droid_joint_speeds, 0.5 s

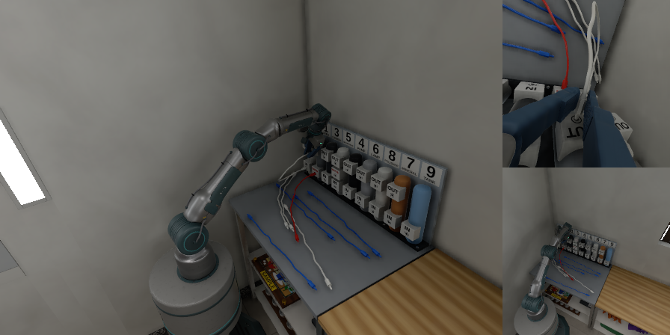R joints -8 47 47 24 84 6, 724 196 199, -1 41 -91, 1 91 41, 12. Torso joints 38. Base. Camera -30 -898 867, 33 82 -48, 89 -43 -13

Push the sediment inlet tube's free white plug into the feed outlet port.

[0.00, 0.09, -0.16, 0.00, 0.07, 0.03, 0.89, 0.000, 0.000, 0.000, 0.000]
